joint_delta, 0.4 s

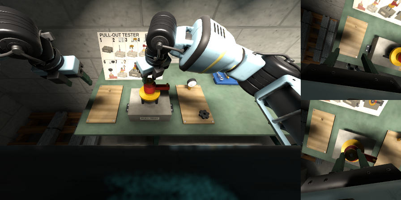R joints 99 16 -73 101 -107 95 51, 474 5 231, 27 16 -95, 50 -87 0, 37. L joints 129 62 -102 127 -94 84 69, 429 276 253, 33 3 -94, 8 -100 0, 68. Torso joints 488. Base. Head 0 53. Camera 127 0 542, 60 0 -80, 0 -100 0

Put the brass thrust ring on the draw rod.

R490503493504489492501490
